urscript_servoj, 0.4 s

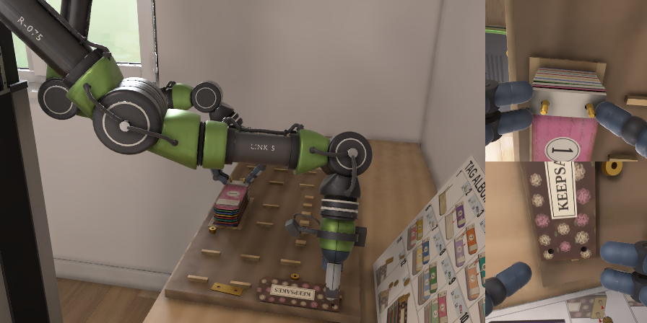R joints -14 35 50 -26 -92 -76, 647 -102 67, -1 22 -98, -1 98 22, 50, tips 0 -35 131, 12 33 132, -12 33 132. L joints 11 -22 118 8 -56 167, 395 270 72, 2 1 -100, 100 1 2, 45, tips 0 30 129, 12 -32 131, -12 -32 131. Torso joints 732. Base. Camera 638 -836 583, -19 91 -37, 98 21 1
servoj([-0.2403, 0.6117, 0.8718, -0.4625, -1.6033, -1.3317]) # right
rq_move(153) # right
set_thumb([0.000, -0.035, 0.131]) # right
set_index([0.012, 0.033, 0.132]) # right
set_middle([-0.012, 0.033, 0.132]) # right
servoj([0.1953, -0.3762, 2.0652, 0.1456, -0.9812, 2.9133]) # left
rq_move(164) # left
set_thumb([0.000, 0.030, 0.129]) # left
set_index([0.012, -0.032, 0.131]) # left
set_middle([-0.012, -0.032, 0.131]) # left
set_torso([0.732])
set_base([0.000, 0.000, 0.0000])

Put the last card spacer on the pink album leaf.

servoj([-0.2521, 0.6664, 0.6800, -0.4504, -1.4901, -1.2655]) # right
rq_move(152) # right
set_index([0.012, 0.033, 0.133]) # right
servoj([0.1969, -0.3772, 2.0784, 0.1456, -0.9932, 2.9135]) # left
rq_move(148) # left
set_thumb([0.000, 0.036, 0.133]) # left
set_index([0.012, -0.034, 0.135]) # left
set_middle([-0.012, -0.034, 0.135]) # left
set_base([0.000, 0.000, 0.0002])
